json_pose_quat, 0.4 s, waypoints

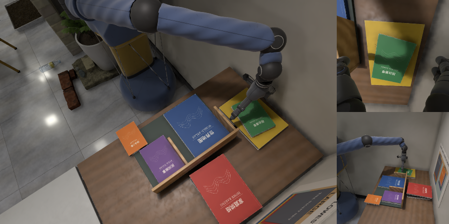R 947 189 98, 0 0 -100, -4 100 0, 152, tips 0 -115 160, 15 114 163, -15 113 163. Base. Camera 1161 -303 992, -41 16 -90, 55 83 -10
{"arm": {"position": [0.947, 0.189, 0.098], "rotation": [0.002, -0.019, 1.000, 0.001], "gripper": 0.152, "thumb": [0.000, -0.115, 0.160], "index": [0.015, 0.114, 0.163], "middle": [-0.015, 0.113, 0.163]}, "base": [0.000, 0.000, 0.000]}

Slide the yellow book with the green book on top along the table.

{"arm": {"position": [0.960, 0.192, 0.037], "rotation": [0.003, -0.015, 1.000, 0.001], "thumb": [0.000, -0.115, 0.161]}, "base": [0.000, 0.000, -0.001]}
